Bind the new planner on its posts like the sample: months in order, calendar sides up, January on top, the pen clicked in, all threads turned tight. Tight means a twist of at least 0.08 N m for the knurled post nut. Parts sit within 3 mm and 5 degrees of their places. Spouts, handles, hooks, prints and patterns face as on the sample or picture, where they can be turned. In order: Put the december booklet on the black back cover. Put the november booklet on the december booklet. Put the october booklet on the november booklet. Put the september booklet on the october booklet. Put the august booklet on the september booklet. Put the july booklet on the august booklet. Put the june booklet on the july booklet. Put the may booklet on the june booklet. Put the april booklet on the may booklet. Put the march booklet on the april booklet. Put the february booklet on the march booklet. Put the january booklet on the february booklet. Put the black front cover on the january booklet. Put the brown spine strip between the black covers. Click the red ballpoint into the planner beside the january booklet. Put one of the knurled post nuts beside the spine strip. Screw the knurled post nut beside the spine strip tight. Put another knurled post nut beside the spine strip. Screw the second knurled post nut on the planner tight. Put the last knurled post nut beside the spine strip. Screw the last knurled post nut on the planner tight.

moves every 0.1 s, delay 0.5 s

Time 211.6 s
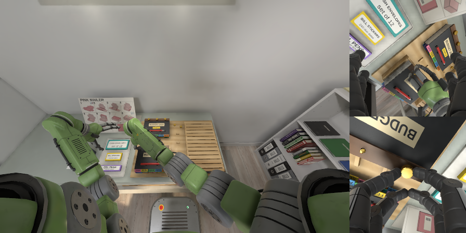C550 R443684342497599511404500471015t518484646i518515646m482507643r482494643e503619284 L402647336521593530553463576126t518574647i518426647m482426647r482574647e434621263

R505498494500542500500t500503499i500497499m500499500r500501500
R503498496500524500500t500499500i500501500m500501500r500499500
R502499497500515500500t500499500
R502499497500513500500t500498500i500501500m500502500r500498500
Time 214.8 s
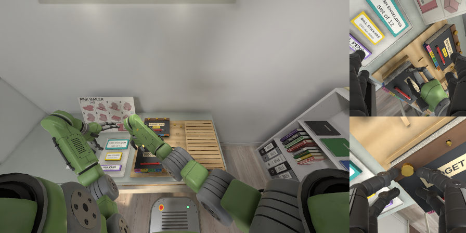C550 R443682334496599490595500468027t518479647i518521647m482521647r482478647e502612288 L402646336521593530553463576126t518574647i518426647m482426647r482574647e434621263

R507501505501442500500t500505500i500495500m500494500r500505500
R504501505501449500500
R504502504500463499500t500505500i500495500m500494500r500505500
R502500502500481500500t500501500i500498500m500498500r500501500
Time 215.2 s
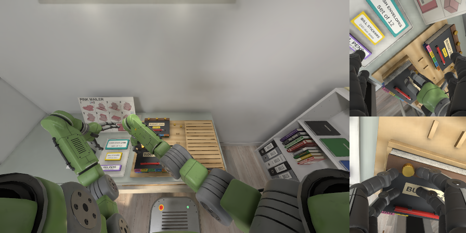C550 R447682334505599491585500552027t518479647i518521647m482521647r482478647e500608288 L402646336521593530553463576126t518574647i518426647m482426647r482574647e434621263

Rt500504499i500494498m500494498r500505498
Rt500507497i500489496m500490496r500510496
Rt500509496i500486494m500488494r500512495
R501500497500508500500m500491496
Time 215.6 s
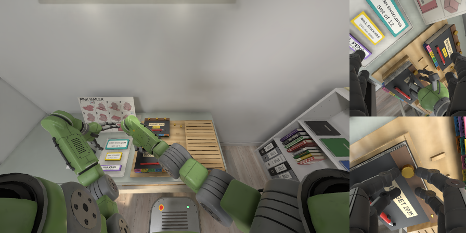C550 R449683337510599498524500597019t518483647i518518647m482517647r482482647e499605288 L402646336521593530553463576126t518574647i518426647m482426647r482574647e434621263

R500499495500524500500t500509497i500486495m500494498r500506498
R499499493500540500500m500496499
R497499492500552500500
R495499493500558500500
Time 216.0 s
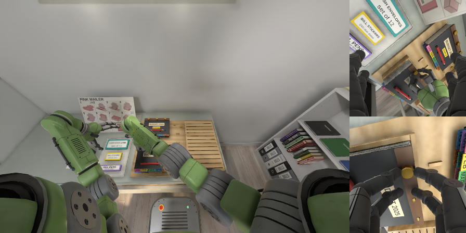C550 R449683337511599498515500599016t518484646i518516646m482509645r482489644e500606288 L402646336521593530553463576126t518574647i518426647m482426647r482574647e434621263

R494499494500561501500
R494499495500560501500
R493499497500561500500
R492499499500561500500
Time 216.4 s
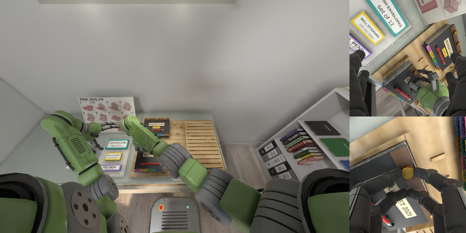C550 R448683335509599494553500585015t518485646i518516646m482505643r482493643e499607288 L402646336521593530553463576126t518574647i518426647m482426647r482574647e434621263

R492499500500561500500
R493499502500561501500t501507497i500487495m500497499r500503499
R494499504500561501500m500498499
R496499505500561500500r500502499
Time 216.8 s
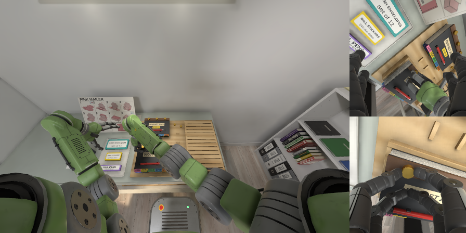C550 R445683334501599489599500514015t518485646i518516646m482505643r482493643e501611288 L402646336521593530553463576126t518574647i518426647m482426647r482574647e434621263

R497499506500560500500i500488495
R499499507500560500500i500488495m500497499r500503499
R501499507500560501500
R502499507500561501500t499509496i500487495m500496498r500504498
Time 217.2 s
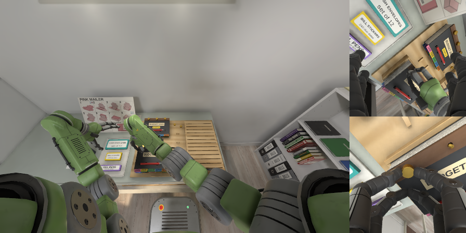C550 R441683335492599492574500432015t518485646i518516646m482506643r482493643e503615287 L402646336521593530553463576126t518574647i518426647m482426647r482574647e433621263

R504499507500561500500
R506499506500561500500
R507499504500561500500
R508499503500561500500
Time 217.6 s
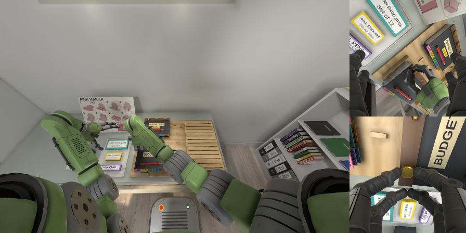C550 R440683338489599500495500400015t519485646i518515646m482506643r482492643e504618285 L402646336521593530553463576126t518574647i518426647m482426647r482574647e434621263

R509499501500561500500
R509499499500562500500
R509499497500562500500
R509499496500561500500
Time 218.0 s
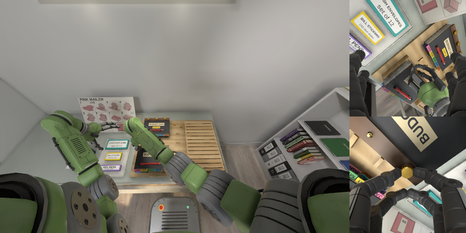C550 R442683341493599509420500440015t518484646i518515646m482505643r482493643e504619284 L402646336521593530553463576126t518574647i518426647m482426647r482574647e433621263

R508499494500560500500
R506499494500550500500
R503499496500527500500
hold
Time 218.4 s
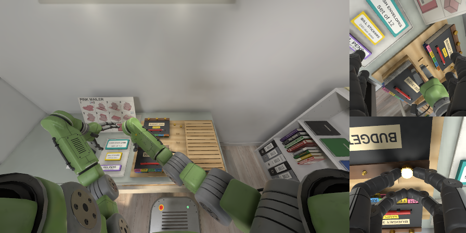C550 R445683342501599511401500513015t518484646i518515646m482505643r482493643e503619285 L402646336521593530553463576126t518574647i518426647m482426647r482574647e434621263

R501498498501503500500t501506498i500493498m500499500r500502500e500503500
R502499497501512501500t500502499i500497499r500501500
R503499496500523501500t500499500i500501500m500501500r500499500
R503498496499521500500t500499500
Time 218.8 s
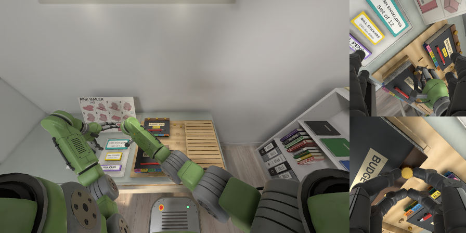C550 R448683340509599506442500582015t518484646i518515646m482505643r482493643e501617286 L402646336521593530553463576126t518574647i518426647m482426647r482574647e434621263

R501498499500497500500t500498500i500502500m500502500r500498500
R499497502500471500500t500497500i500502500m500503500r500497500
R497496504500455500500t500496500i500504500m500504500r500496500
R496497504500447500500t500498500i500503500m500505501r500495501
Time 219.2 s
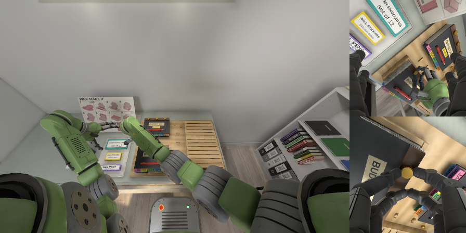C550 R449682340510599505459499591016t518484646i518516646m482506643r482492644e501617286 L402645336521593530553463576126t518574647i518426647m482426647r482574647e433620263

R495498504501445500500m500509502r500493502
R495499503501445500500i500501500m500509502r500492502
R494499501500444500500t501499500i500501500m500508502r500493502
R493499500500444500500m500506501
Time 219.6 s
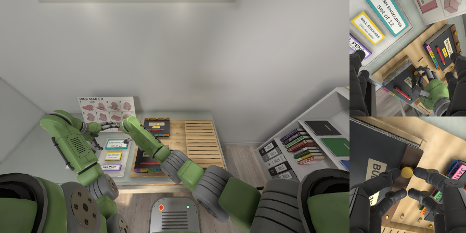C550 R449682340509599505453500588020t518481646i518518646m482508643r482490643e501617286 L402645336521593530553463576126t518574647i518426647m482426647r482574647e434620263

R493499498500445500500m500503501
R494499496500445500500m500502501
R495499495501444500500
R496500494501445500500
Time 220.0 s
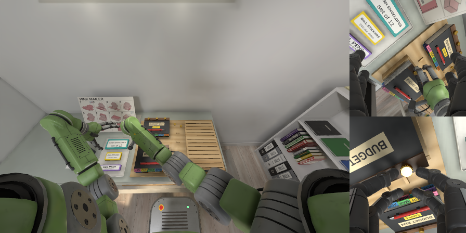C550 R445681342502599511402500520025t518479646i518521647m482517645r482483645e503619285 L402645336521593530553463576126t518574647i518426647m482426647r482574647e433620263

R497499493500445500500r500499500
R498499492500445500500
R499499491500444500500
R501499491500444500500
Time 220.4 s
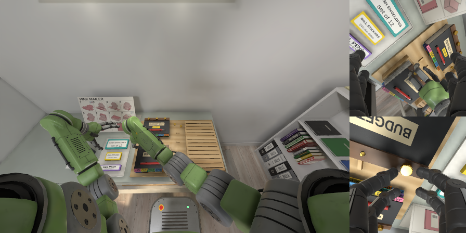C550 R442681342495599509412500452027t519478646i518521647m482521646r482480646e504619285 L402645336521593530553463576126t518574647i518426647m482426647r482574647e434620263

R503499491500445500500
R504499492501444500500
R505500492501444500500
R506500493500447500500t500503500i500496500m500496500r500503500
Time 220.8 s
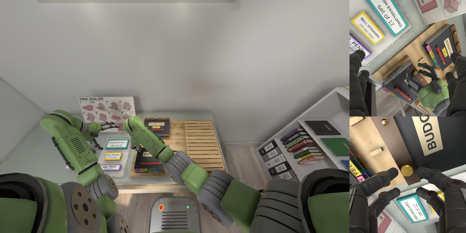C550 R440681339489599503474500403027t519478646i518521647m482521647r482479646e504618285 L402645336521593530553463576126t518574647i518426647m482426647r482574647e433620263

R507502495500452500500t500504500i500495500m500495500r500504500
R505502497500467500500t500504500m500495500
R501501499500498500500t500504500i500495500m500495500r500504500
R498500501500528500500t500504500i500499500m500496500r500504500
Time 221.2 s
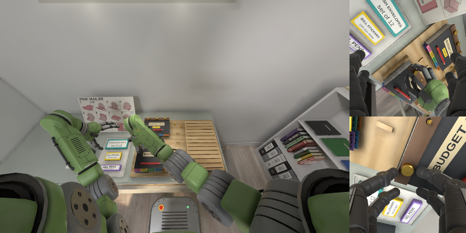C550 R441681336491599495552500414027t519478646i518521647m482521647r482479646e504616286 L402645336521593530553463576126t518574647i518426647m482426647r482574647e434620263

R496500503500546500500t500504501r500504501
R496500504500553500500t500501500i500496499m500498499r500501500
R497500505500555500500t500504498i500491497m500493497r500505498
R498500505500555501500t500507496i500486495m500489495r500509495
